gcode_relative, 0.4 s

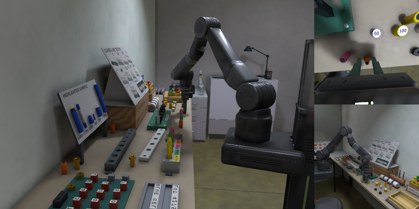R 472 -418 25, 0 0 -100, 25 -97 0, 31. Base. Camera 54 1136 437, 35 -91 -23, -93 -36 0

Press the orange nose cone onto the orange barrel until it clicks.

G91 G1 X0.0 Y-0.3 Z4.3 A0.0 B0.0 C0.0 S0.5
